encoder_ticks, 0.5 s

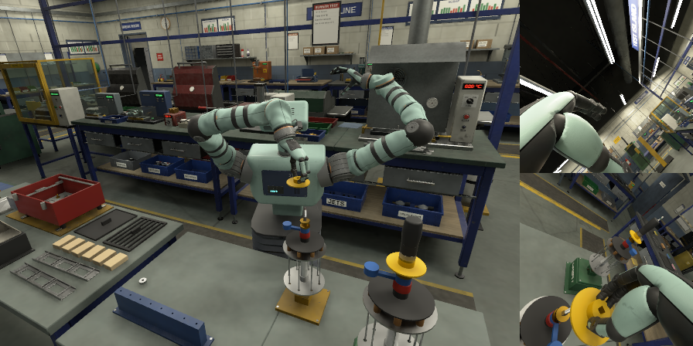R joints 143 43 -79 88 134 -87 70, 438 80 462, -2 -1 -100, 80 61 -2, 20, tips 13 23 104, 20 56 105, 5 56 105. L joints 137 81 16 115 156 -49 75, -152 209 660, -38 -78 -50, 25 43 -87, 81, tips 13 10 103, 18 -89 104, 3 -90 105. Torso joints 185. Base. Camera 1229 134 812, -90 -19 -39, -19 98 -4
3670,2534,1145,3052,3575,1064,2849,20,13,23,104,20,56,105,5,56,105,3608,2968,2225,3351,3821,1487,2898,81,13,10,103,18,-89,104,3,-90,105,185,0,0,2048

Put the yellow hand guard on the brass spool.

3747,2441,1025,3002,3556,1038,3101,6,14,42,98,19,48,103,5,47,102,3609,2968,2222,3352,3820,1488,2897,81,13,10,103,18,-89,104,3,-90,105,185,0,0,2048
